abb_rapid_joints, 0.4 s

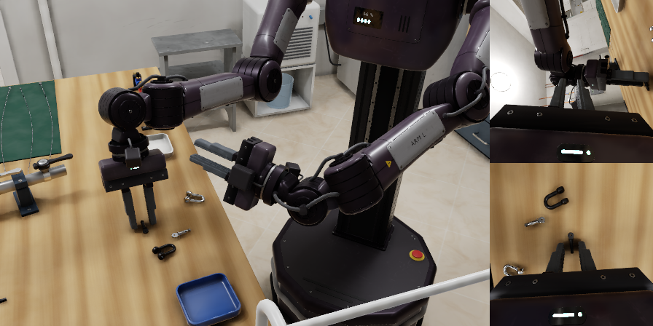R joints 47 -2 16 60 20 -97 101, 688 -268 15, 21 23 -95, 75 -66 0, 24. L joints 64 -3 -48 29 -57 47 84, 622 -178 152, -2 -99 14, 39 -13 -91, 18. Torso joints 652. Camera 1267 219 665, -73 -36 -58, -44 90 1
T_ROB_R: MoveAbsJ [47.4,-2.4,15.6,60.3,20.3,-96.8,101.3], vmax, fine, tool0;
T_ROB_R: g_MoveTo 23.9;
T_ROB_L: MoveAbsJ [63.8,-3.4,-48.4,28.9,-56.6,46.7,83.6], vmax, fine, tool0;
T_ROB_L: g_MoveTo 17.9;
Set_torso [652.0];

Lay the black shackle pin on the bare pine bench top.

T_ROB_R: MoveAbsJ [47.4,-1.9,14.9,62.1,20.7,-98.9,101.3], vmax, fine, tool0;
T_ROB_L: MoveAbsJ [63.7,-3.4,-48.4,28.9,-56.6,46.6,83.6], vmax, fine, tool0;
